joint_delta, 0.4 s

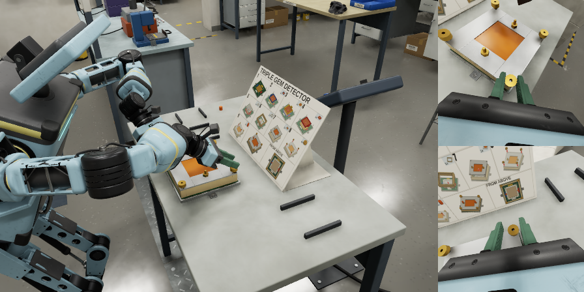R joints 133 27 -114 99 -136 52 86, 675 -91 93, 79 15 -60, 18 -98 0, 34. L joints 124 41 -101 133 -132 51 59, 457 32 71, 48 -55 -69, -76 -65 0, 23. Torso joints 389. Base. Camera 554 -1004 749, 7 84 -54, 99 -12 -5

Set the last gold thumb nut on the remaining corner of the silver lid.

L498500500500497499501511
